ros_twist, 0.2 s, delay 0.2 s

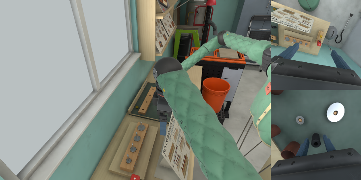R 638 -556 44, 0 0 -100, 6 100 0, 47. L 619 315 584, 0 0 -100, 0 100 0, 110. Base. Camera 581 770 1058, 25 -77 -59, -96 -26 -6

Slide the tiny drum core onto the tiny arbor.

right_twist: {linear: {x: 0.000, y: 0.000, z: 0.000}, angular: {x: 0.00, y: 0.00, z: 0.00}}
right_gripper: {position: 0.018}
left_twist: {linear: {x: 0.000, y: 0.000, z: 0.000}, angular: {x: 0.00, y: 0.00, z: 0.00}}
left_gripper: {position: 0.110}
cmd_vel: {linear: {x: 0.000, y: 0.000}, angular: {z: 0.00}}
